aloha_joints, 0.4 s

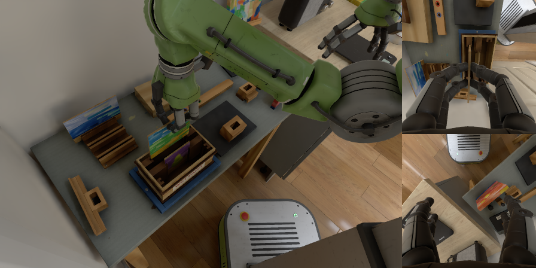R joints -32 -32 84 59 122 145 64, 389 -5 242, 0 0 -100, 0 100 0, 126, tips 18 -74 147, 18 74 147, -18 74 147, -18 -74 147. L joints 71 -47 74 82 126 140 95, 172 471 198, 0 0 -100, -77 -64 0, 0, tips 18 7 146, 18 -7 146, -18 -7 146, -18 7 146. Torso joints 827. Base. Camera -157 474 649, 54 -11 -83, -4 -99 11
[1.248, -0.817, 1.292, 1.424, 2.203, 2.436, 1.654, 0.00, 0.018, 0.007, 0.146, 0.018, -0.007, 0.146, -0.018, -0.007, 0.146, -0.018, 0.007, 0.146, -0.557, -0.561, 1.473, 1.030, 2.133, 2.532, 1.119, 1.00, 0.018, -0.074, 0.147, 0.018, 0.074, 0.147, -0.018, 0.074, 0.147, -0.018, -0.074, 0.147, 0.827, 0.000, 0.000, 0.000]

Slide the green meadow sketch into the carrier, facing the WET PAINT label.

[1.249, -0.794, 1.247, 1.428, 2.229, 2.400, 1.679, 0.00, 0.018, -0.011, 0.136, 0.018, 0.019, 0.130, -0.018, 0.016, 0.133, -0.018, -0.015, 0.134, -0.557, -0.561, 1.473, 1.030, 2.132, 2.532, 1.119, 1.00, 0.018, -0.074, 0.147, 0.018, 0.074, 0.147, -0.018, 0.074, 0.147, -0.018, -0.074, 0.147, 0.827, 0.000, 0.000, 0.000]
